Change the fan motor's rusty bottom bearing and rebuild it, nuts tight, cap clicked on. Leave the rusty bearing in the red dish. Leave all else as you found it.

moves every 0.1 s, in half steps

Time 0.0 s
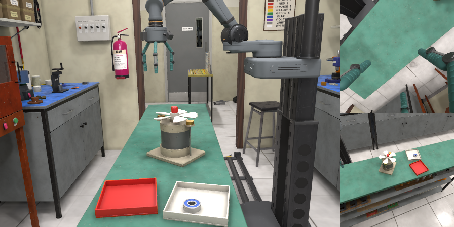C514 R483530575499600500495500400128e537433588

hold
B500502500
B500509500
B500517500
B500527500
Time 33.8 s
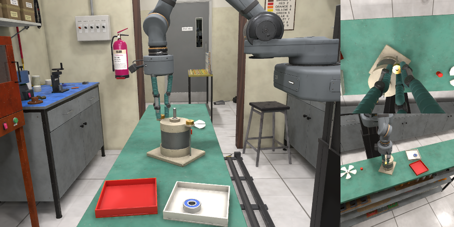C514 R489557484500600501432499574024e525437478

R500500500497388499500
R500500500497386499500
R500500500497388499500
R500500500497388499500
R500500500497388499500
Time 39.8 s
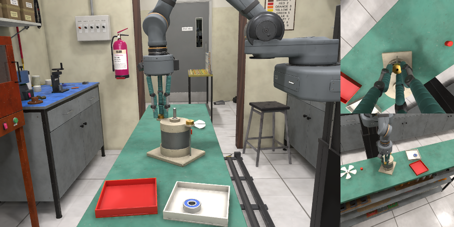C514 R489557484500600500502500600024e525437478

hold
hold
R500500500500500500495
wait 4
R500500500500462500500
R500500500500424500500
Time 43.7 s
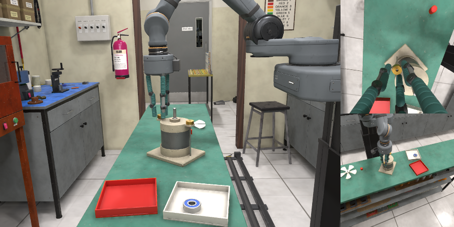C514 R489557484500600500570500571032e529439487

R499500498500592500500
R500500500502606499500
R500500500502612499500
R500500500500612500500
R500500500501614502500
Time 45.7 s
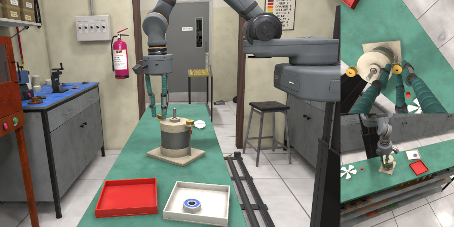C514 R489557484500600500401500515032e525437481

R502500499500614500500
R500500500500612500500
R500500500502612499500
R500500500502610499500
R500500500502600499500
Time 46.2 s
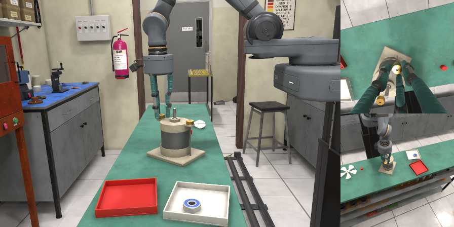C514 R489557484500600500463500593032e525437479

R500500500502584499500
R500500500502550499500
hold
hold
R500500500500500500488
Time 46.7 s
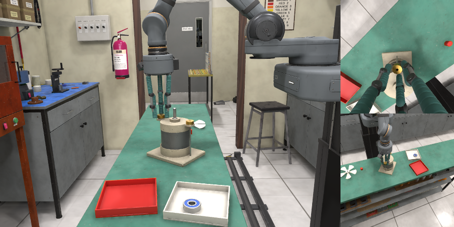C514 R489557484500600500502500600032e525437477

hold
hold
hold
hold
hold
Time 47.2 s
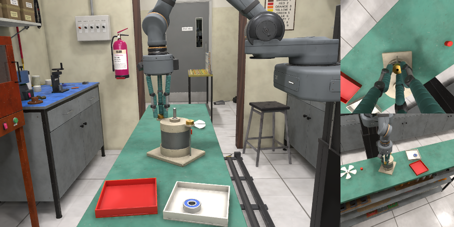C514 R489557484500600500502500600024e525437477

R500500500500500500495
hold
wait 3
R500500500500462500500
R500500500500424500500
R500500500498402501500
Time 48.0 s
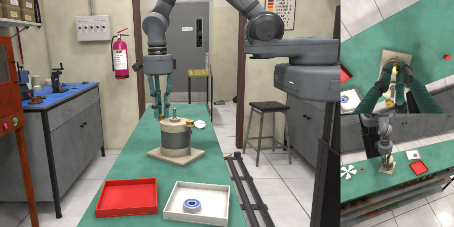C514 R489557484500600500467500594024e525437478

R501500502498394501500
R501500502498388501500
R501500502498388501500
R501500502498386501500
R501500502499388498500
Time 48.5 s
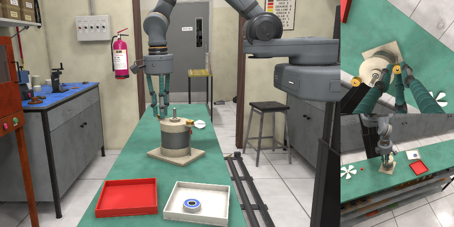C514 R489557484500600500402500519024e525437480

R501500502499388498500
R501500502497388499500
R501500502497386499500
R499500503497388499500
R498500501498388501500
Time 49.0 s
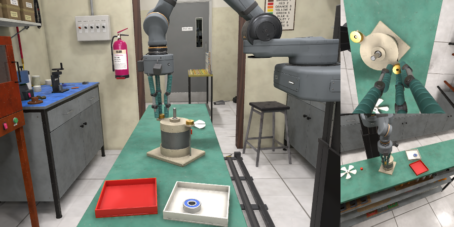C514 R489557484500600500433500425024e526437482

R498500501500388500500
R498500501500386500500
R500500500497388499500
R500500500499388498500
R500500500499386498500
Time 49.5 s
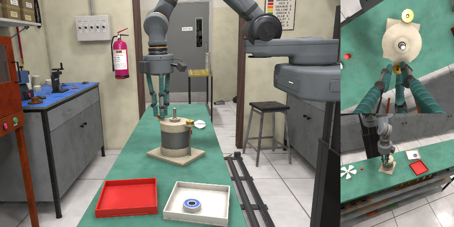C514 R489557484500600500531500405024e527438484

R500500500499388498500
R500500500499386498500
R500500500497386499500
R500500500497388499500
R500500500499388498500
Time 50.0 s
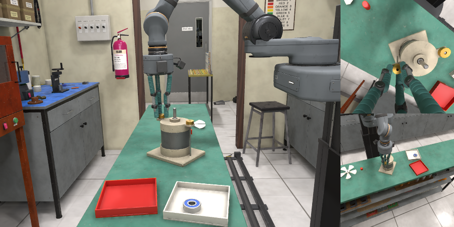C514 R489557484500600500598500479024e528438486

R500500500500386500500
R500500500500386500500
R501500502499388498500
R501500502497398499500
R501500502499414498510
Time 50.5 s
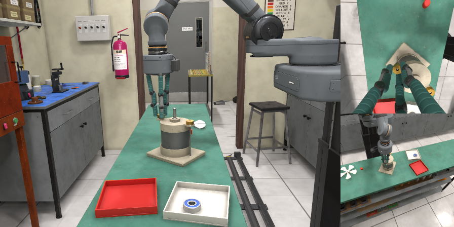C514 R489557484500600500571500571024e528439487

R501500502500452500508
R501500502500494500500
R502500499500530500500
R499500498500554500500
R499500498500580500500e501502502
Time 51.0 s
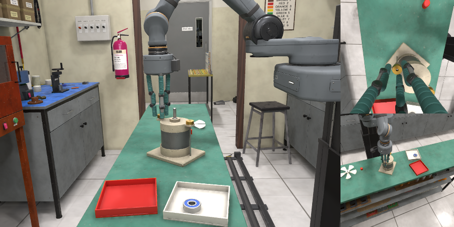C514 R489557484500600500580500560032e528439487

R500500500500600500500
R501500502500610500500
R500500500502612499500
R499500498502610499500
R500500500503610501500
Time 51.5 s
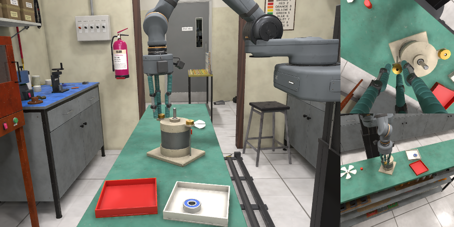C514 R489557484500600500593500464032e528439486

R501500502501610502500
R500500500500610500500
R500500500500610500500
R499500498502610499500
R502500499502610499500
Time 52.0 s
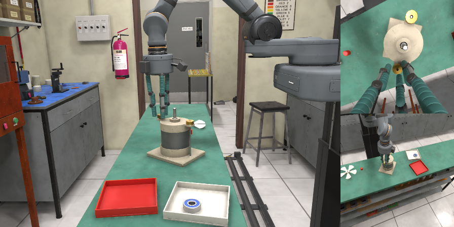C514 R489557484501600500518500402032e527438485

R500500500501612502500
R500500500501610502500
R500500500502610499500
R500500500502610499500
R499500498503608501500
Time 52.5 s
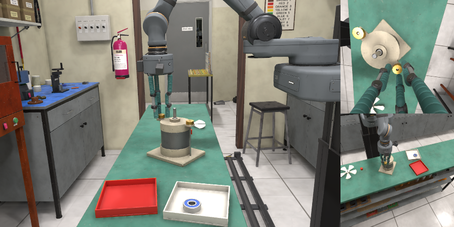C514 R489557484500600500425500434032e526437483

R500500500501590502500
R500500500500566500500
R500500500500538500500
R500500500
hold
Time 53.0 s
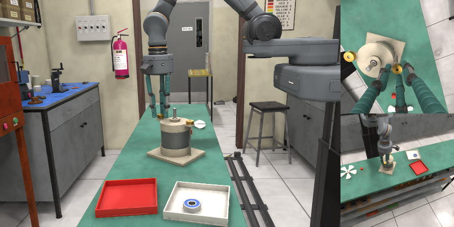C514 R489557484500600500405500470032e526437482

R500500500500498500488
hold
hold
hold
hold
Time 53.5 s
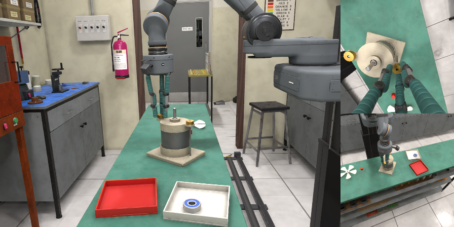C514 R489557484500600500405500469024e526437482

hold
R500500500500500500495
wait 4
R500500500500474500500
R500500500500446500500
R500500500500420500500
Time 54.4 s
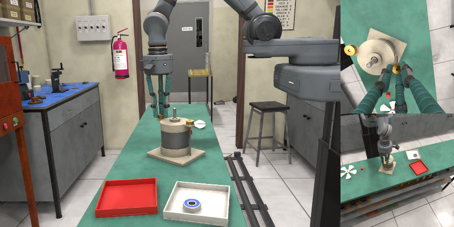C514 R489557484500600500412500452024e526437482

R500500500500400500500
R500500500499390498500
R500500500499388498500
R500500500497388499500
R500500500497386499500
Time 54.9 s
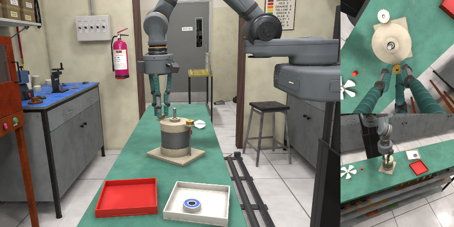C514 R489557484500600500492500400024e527438484

R502500499499388498500
R503500501499388498500
R501500502499388498500
R501500502499388498500
R501500502499388498500
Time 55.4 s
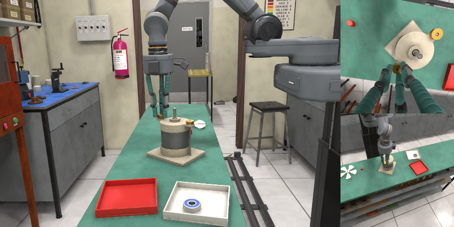C514 R489557484500600500582500443024e528438486

R501500502499388498500
R501500502499390498500
R501500502499388498500
R501500502500388500500
R501500502500390500500
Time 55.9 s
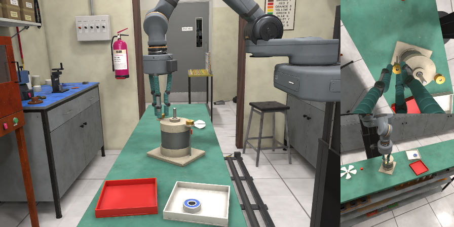C514 R489557484500600500591500541024e528439487

R501500502500408500500
R501500502500432500500
R501498502500464500500
R501496502500488500500
R499496503
